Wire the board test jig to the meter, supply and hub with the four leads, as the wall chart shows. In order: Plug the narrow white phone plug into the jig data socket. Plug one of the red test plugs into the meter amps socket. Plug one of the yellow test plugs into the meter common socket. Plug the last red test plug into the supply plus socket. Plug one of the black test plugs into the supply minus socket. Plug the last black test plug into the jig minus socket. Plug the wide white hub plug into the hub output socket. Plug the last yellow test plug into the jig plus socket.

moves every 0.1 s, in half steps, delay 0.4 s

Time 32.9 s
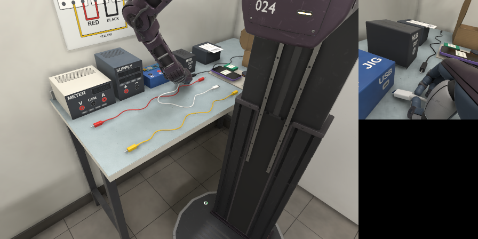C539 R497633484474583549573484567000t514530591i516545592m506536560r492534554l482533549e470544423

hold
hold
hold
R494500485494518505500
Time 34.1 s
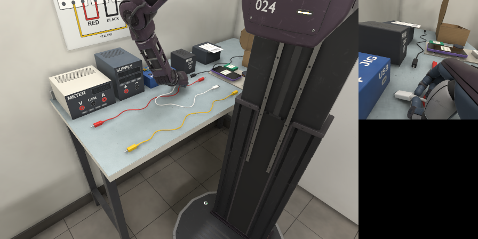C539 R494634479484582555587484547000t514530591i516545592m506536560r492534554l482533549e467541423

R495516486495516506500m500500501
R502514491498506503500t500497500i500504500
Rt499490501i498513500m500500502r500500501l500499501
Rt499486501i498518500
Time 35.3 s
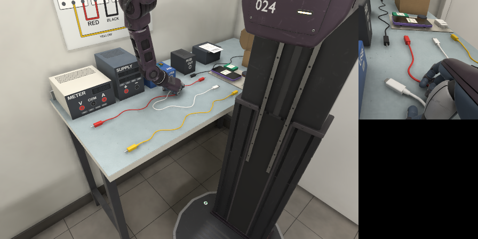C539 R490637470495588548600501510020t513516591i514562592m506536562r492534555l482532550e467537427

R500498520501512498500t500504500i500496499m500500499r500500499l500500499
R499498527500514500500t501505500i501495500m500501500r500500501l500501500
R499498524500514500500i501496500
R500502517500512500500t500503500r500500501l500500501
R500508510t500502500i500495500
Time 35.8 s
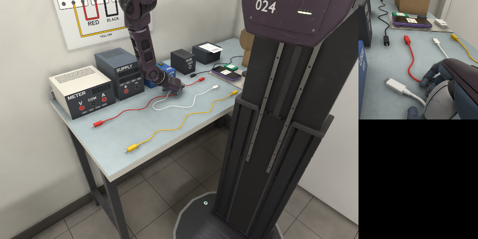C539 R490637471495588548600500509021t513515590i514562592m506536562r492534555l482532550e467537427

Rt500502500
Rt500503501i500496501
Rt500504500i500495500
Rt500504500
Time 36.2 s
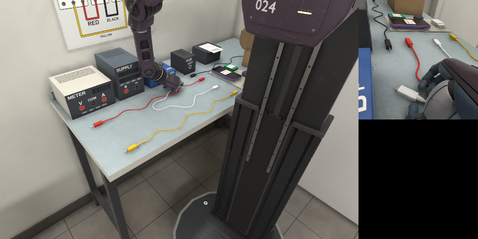C539 R490637476500588548600500499014t514520590i515557591m506537562r492534556l482533550e471539429

Rt500504500i501495500
Rt500504500i501495500
hold
Rt499503500i500495500
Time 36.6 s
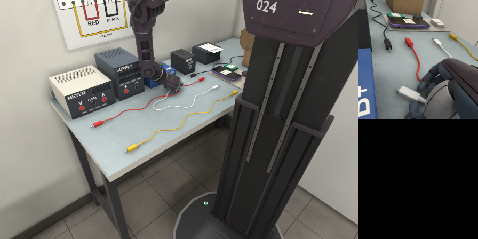C539 R490638477501588548600500498010t515522590i515554592m506537562r492534556l482533550e472540429

Rt499498500i500495500
Rt499500500i500498499
R497506498t500504498i501495497m500500499r500500498l500500499
Rt501508497i502493496m500500497l501500498
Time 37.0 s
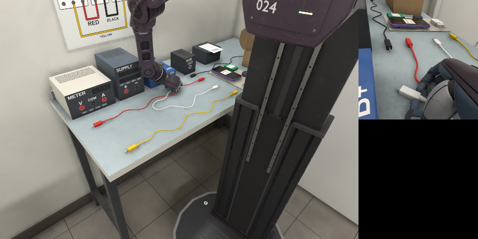C539 R490638477501588548600500498006t515526590i515551592m506537562r492534556l482533550e472540429

Rt501508497i502492496r500500497
R498502496m500500497l501500498
R502490497500496500500m500500497r500500498l501500498
R506480499500488500500i500492496r500500498l500500498
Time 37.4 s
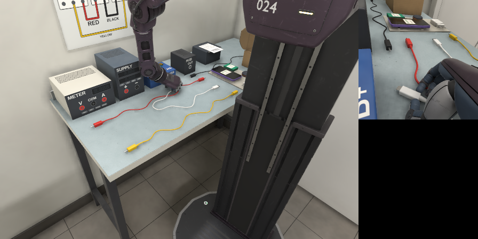C539 R491638477501588548600500498005t515526590i515549591m506537562r492534556l482533550e472540429

R511478506502472501500t500506498i500493497m500500497r500500498l500500498
R514484511502460501500t500503499i500495498r500500498l500500498
R518490513500452500500i501496499m500500498r500500498
R516490515500448500500t500503499m500500498r500501498l500501499e486506482
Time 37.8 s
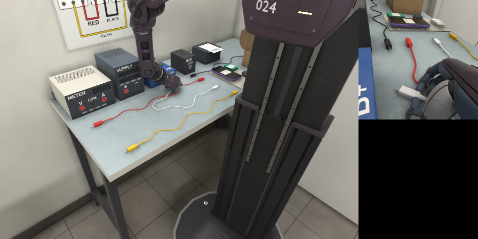C539 R490638477501588548600500499003t515528589i517549591m506537558r492533553l483533548e472540429

R516492515500448500500m500500499e490512480
R515492516500448500500
R515492516500448500500
R514492515500452500500r499501499
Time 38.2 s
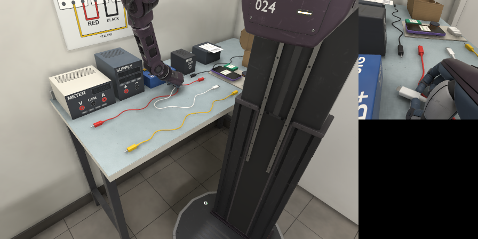C539 R492635479489587547597500523003t515527590i516548591m506537555r492533550l482533545e468536429

R508496509499468502500
hold
R500498497
R500498497502498501500
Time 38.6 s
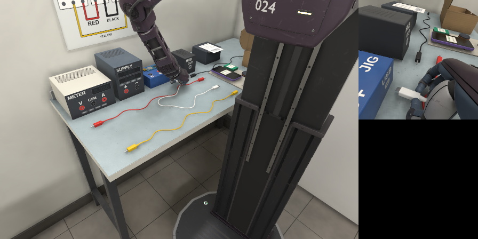C539 R495633483474588540583499555003t515527590i516548592m506537554r492534549l482534545e468538427

hold
hold
R500498497
R498498499504502495500
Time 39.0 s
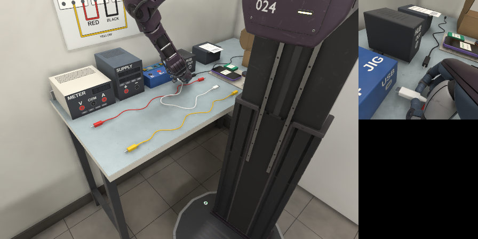C539 R496633484468588536575500566003t515527590i516548592m506537554r491535549l482534545e470538428

R496498502511504488500
R494498505519504482500
R494498505522504481500
R495498504516504485500
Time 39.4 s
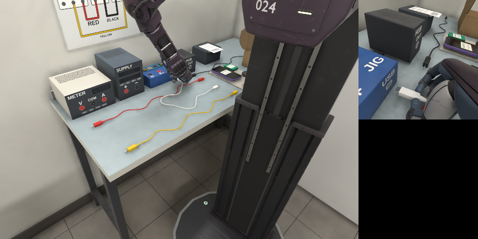C539 R496633484467587536574500567003t515527590i516548592m506537554r491535549l482534545e470538428

R499500502509502492500
R500498500
hold
hold
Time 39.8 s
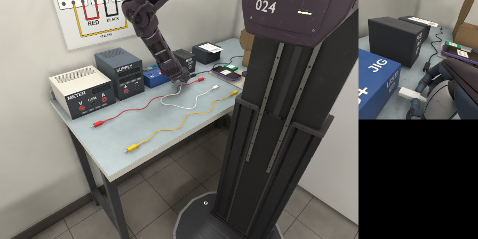C539 R495633486477586545575486564003t515527590i516548592m506537554r491535549l482534545e469541425

R498498499502500501500
R497496500504500501500
R495496504
R494498505
R495498504
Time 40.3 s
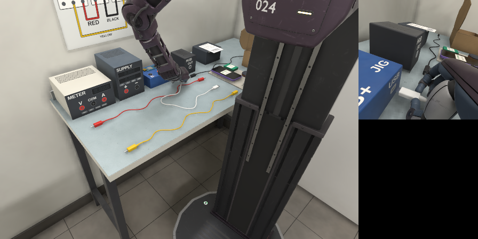C539 R495633486480585549575481563003t515527590i516548592m506537554r491535549l482534545e469543423

Rt501504499i500496498
Rt502505498i500495497l500501499
Ri501494497m500500499r500501499
Rt502506497i501494496l500501499
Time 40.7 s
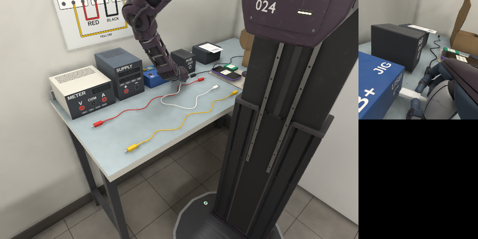C539 R494632487480584550575480563003t514527590i516548592m506537554r491535549l482534545e469543423

R500498497t502508497i501493496m500501499r500501499
R502498494l500500499
R503498492
R502498494t501506498i501495497
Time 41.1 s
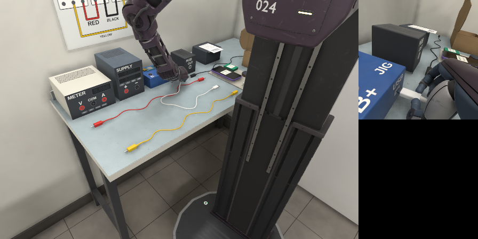C539 R494632487480584550575480563003t514527590i515548591m506537554r491535548l482535544e469543423

R498498499t501503499i501497498
R495498504l501500501
R495498504m500499501r500500501
hold
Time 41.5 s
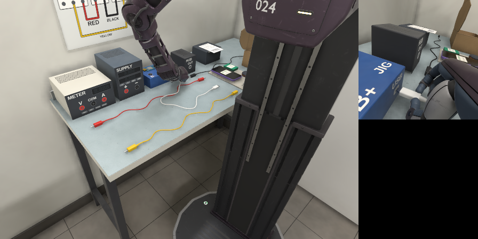C539 R494632487480584550575480563003t515527590i515548591m506538553r491536547l481535543e469543423

Ri500496498
R500498500
hold
R502498497m500500501
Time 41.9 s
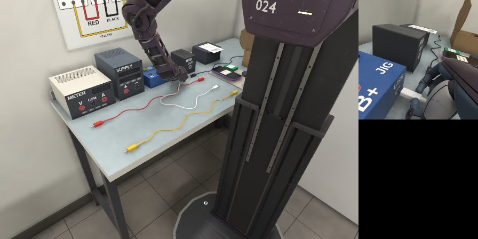C539 R493632487480584550575480563004t515527590i516548591m506538553r491536547l482535543e469543423

R507500488499504502500t501505498
R511500478498512503500t500504499
R506502472497528508500i501497499
R496504472494544511500
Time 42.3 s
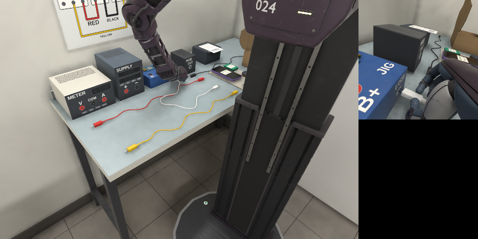C539 R493632487480584550575480563003t515527590i515548591m506537554r491536548l482535544e469543423

R488506473492552514500t500503498
R487506475492554514500
R487506475492554514500
R488508476492552514500i500496498
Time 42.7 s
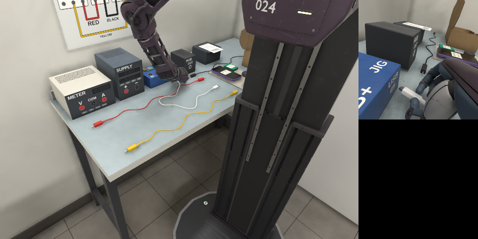C539 R494633485482584551581483556003t516527591i515548591m506537555r491536548l482535544e468542424

R490512480493542512500
R495514484494530508500t500502499i500497498
R500510490t500501500i501499500
Rt500499500i500501500
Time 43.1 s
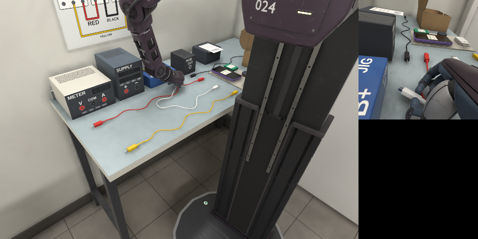C539 R492634480493586551597493524003t516527590i516548592m506537555r491536548l482535544e467538427

Rt500497500i500504500
Rt500495500i500506500
Rt499493500i499508500m500500503r500500501l500499501
Rt499497500m500500505r500498505l501498503
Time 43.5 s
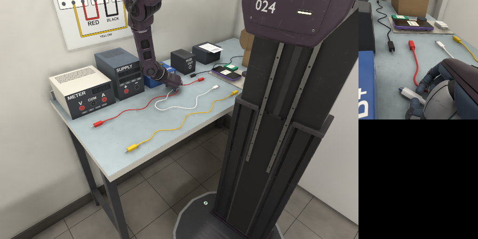C539 R491637477499588548600500503003t516527590i515548592m506537555r491536548l482535544e470538429

Rm500500505
Rm500500504r500500503l500499504
Rr500500502l500500503
Rm500500502r500500502
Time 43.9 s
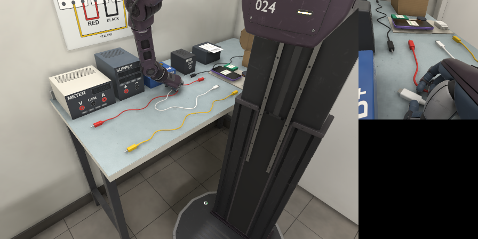C539 R491637477499588548600500503009t516523590i516553592m506537555r491536548l482535544e470538429

hold
Rl500500501
Rr500499501
R497500498500506500500t500501500i500499500
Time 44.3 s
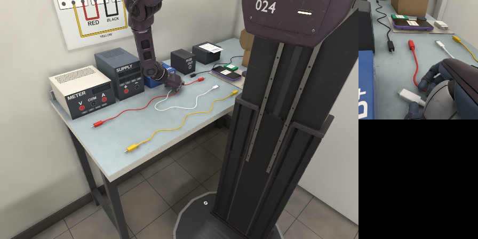C539 R491637477499588548600500503013t515521590i515557592m506537561r492535553l482533548e470538429

R491500496500514500500
R489504494500516500500
R494508495
R498508496
Ri499499500
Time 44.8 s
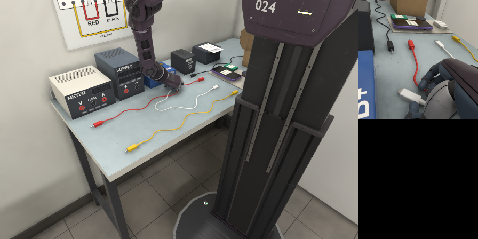C539 R491637477499587548600500502013t515521590i515557592m506537562r492534555l482533550e470539429

Rt500504501i500496501
Ri499501501
R496506495t500504500
hold
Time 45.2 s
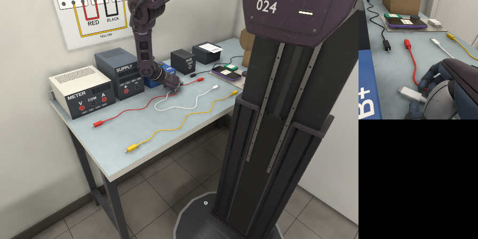C539 R490637477503587548600499495012t515522590i515557591m506537562r492533555l482533550e472541429

Rt500502500
hold
Rt500498499i500499500
Rt500501498i500496499m500500498r500501499l500500499
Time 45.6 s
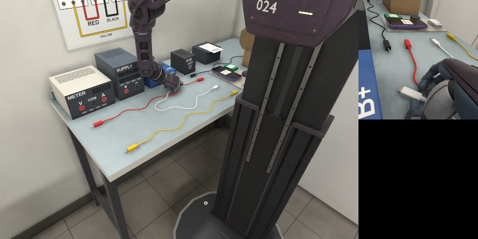C539 R490637477503587548600499495009t515526591i515557591m506537562r492533555l482533550e472541429

Rt500502500i500496501m499500500r500501500l501500500
Ri499501501
Rm500500501r500500501l500500501
Ri499502501
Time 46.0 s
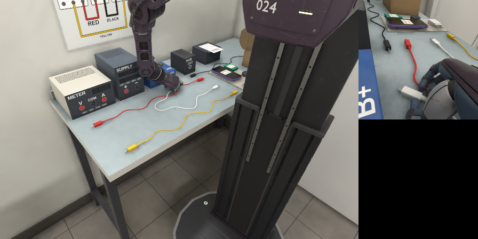C539 R490638477503587548600499495008t515526590i515558590m506537562r492533555l482533550e472541429

hold
Rt500497500i499501501
Rt500499498i499498500r500500499l500500499
Rt500503497i500495499m500500497r500500497l501500498
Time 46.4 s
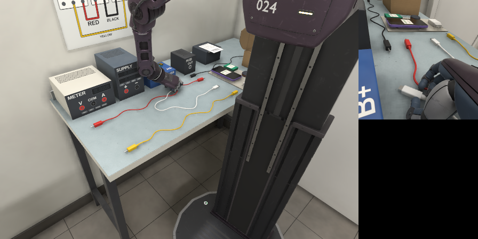C539 R490638477503587548600499495006t515529591i515558590m505537562r492534556l482533550e472541429

Rt500506496i500492498
Rt500505498l501500498
Rm500500497r500500498l501500498
Rt501502500r500500498
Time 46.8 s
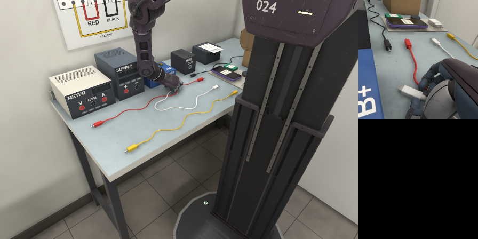C539 R490638477503587548600499495007t515528590i515558590m505537562r492534555l482533550e472541429

Rm500500497r500500498l500500498
Rt501503499i501494499m500500497r500500498l500500498
Rr500500498l500500498
Rm500500498r500500498l500500498
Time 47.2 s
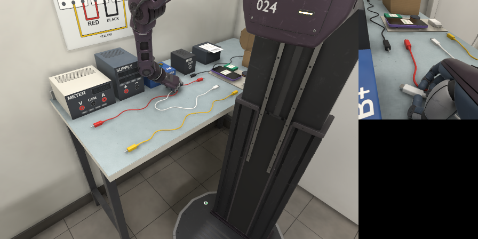C539 R490638477503587548600499495001t515532588i515555589m505537558r492534552l483533547e473541429

Rt500504498m500500498r500500498
Ri500493499m500501498r500501498l500501499
R498504496t500503499i500494499m500500499r500501499
R501504496t500498500i500496500m500499504r500500503l500500502
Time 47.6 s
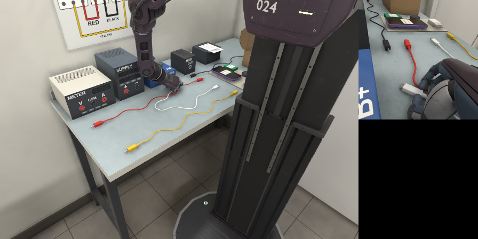C539 R490638477503587548600499495001t515532588i515555589m505537555r492534550l483533545e472541429

R506506495t499486503i499507501m500500505l500499503
R508504496t498485502i498511502m500498507r500499506l500499506
R509504494t499484501i498513502m500500505
Rt498487501i497514503m500500504r499501503
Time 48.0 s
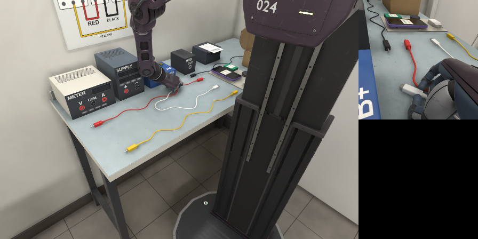C539 R490638477503587548600499495001t515532588i515555590m505538553r492534548l482534544e472541429

Rt498490500i498513503r500500501
Rt499493500i498513503r500500501
Rt498495500
Ri498510503
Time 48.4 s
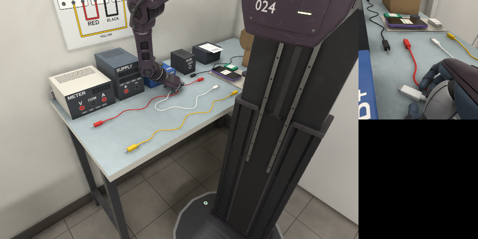C539 R491638477503587548600500495017t515518590i515559589m505536561r492533554l482533550e472540429

Ri498509503
Rt499498500i498509503
hold
Rt500499499
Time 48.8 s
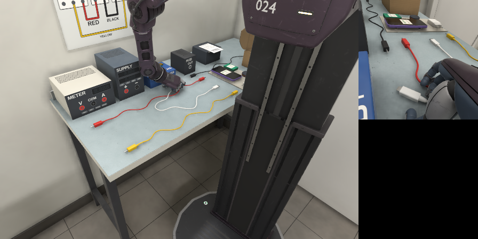C539 R491638477503587548600499495026t514512591i514565590m505537562r492533555l482533550e472540429

R505500496i498508503
R505494496t500502500i499501503
R504492498502502501500t501510500i500497501
R500496500502504501500i501495499
R498500499t500503500i501494499
R498506499i501494499
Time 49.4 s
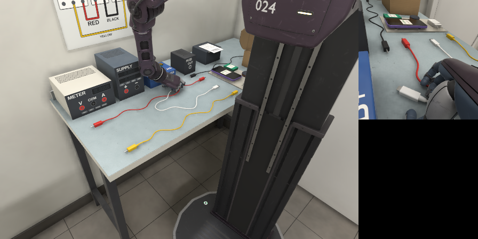C539 R491637477503587548600499495027t514511591i513565591m505537562r492533555l482533550e472540429

R500508497t499498500
R501508498t499498500
Rt500503499i501495498m500500499r500500499l500500499
Rt500507498i501492497m500500497r500500497l501500498
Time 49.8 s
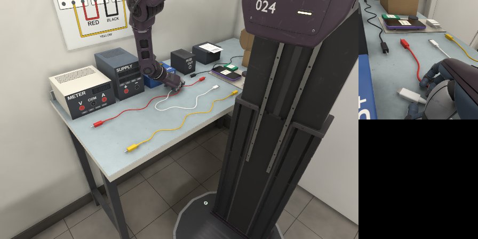C539 R491637477504587549600500493017t514519591i514562592m505537562r492533555l482533550e472539430

Rt500508498i501491497
Rt500506499i501494499m500500497l501500498
Rt500505500i501495500m500500497r500500498l501500498
Rt500505500i501495499r500500498l500500498
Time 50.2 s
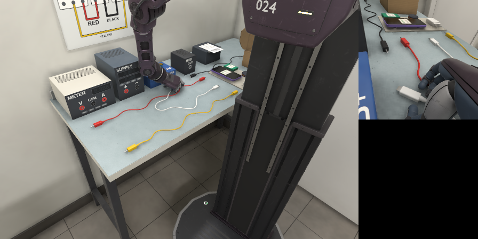C539 R491638477503587549600500493017t514517590i514557591m505537562r492533555l482533550e473541429

Rt500505500i501494499m500500497r500500498l500500498
Rt500505499i500494499r500500498l500500498
Rt501505498i501493498m500500498r500500498
Rt500506498i501492497m500500498r500501498l500501498
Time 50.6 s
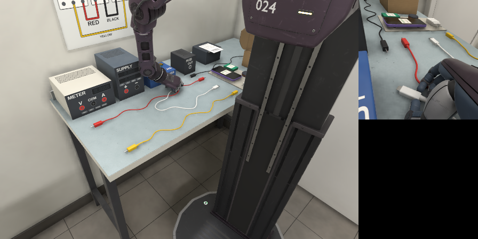C539 R491638477504587549600500493005t515525588i516550589m506537558r492533552l483533547e473541429

Rt501507498m500501498
Ri501492497
Rr499501499l500501499
R500496497
